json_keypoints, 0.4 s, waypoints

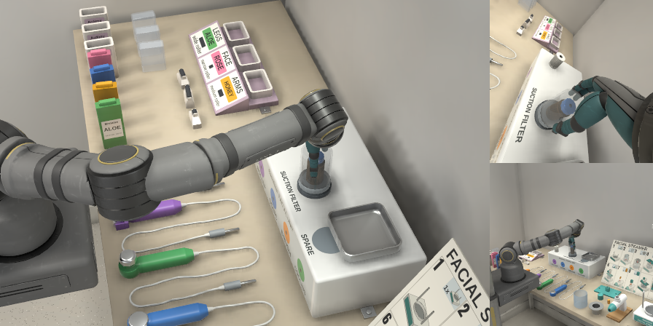R 591 -1 73, -1 -2 -100, 46 89 -2, 60, tips 12 3 105, 19 76 105, 3 75 106. Base. Camera 248 -866 960, 17 70 -70, 97 -25 -1
{"arm": {"points": [591.8, 1.3, 193.4, 572.4, -36.2, 74.2, 609.4, 34.7, 72.7], "thumb": [11.9, 2.7, 104.5], "index": [18.7, 75.5, 105.3], "middle": [3.2, 75.2, 105.6]}, "base": [0.0, 0.0, 0.000]}

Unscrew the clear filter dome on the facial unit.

{"arm": {"points": [590.4, 1.4, 190.1, 550.0, 1.4, 70.4, 628.5, 1.2, 69.7], "thumb": [12.3, 4.0, 104.5], "index": [17.7, 75.1, 105.3], "middle": [3.2, 75.6, 105.6]}}
